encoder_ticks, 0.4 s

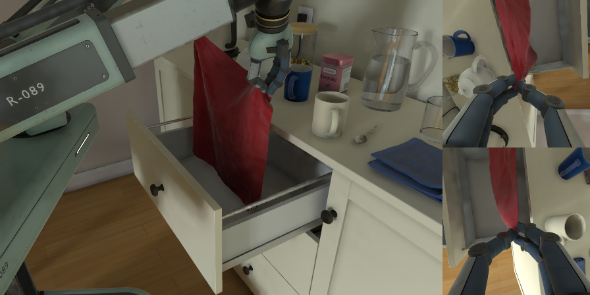R joints -24 108 148 20 -94 1, 561 149 975, 7 41 -91, 88 40 25, 0, tips 0 -7 146, 12 4 148, -12 2 147. L joints 43 122 49 9 -109 -29, 407 451 1035, 27 4 -96, -95 -17 -27, 0, tips 0 7 147, 12 -4 148, -12 -3 147. Torso joints 511. Camera 436 -549 1225, 3 87 -50, 100 -4 0
1776,3278,148,2276,983,2056,0,0,-7,146,12,4,148,-12,2,147,2535,3437,49,2152,809,1720,0,0,7,147,12,-4,148,-12,-3,147,511

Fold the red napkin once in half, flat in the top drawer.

1767,3328,174,2236,935,2062,0,0,1,143,12,-4,145,-12,-4,144,2548,3427,48,2155,822,1886,0,0,-2,143,12,4,145,-12,3,145,511
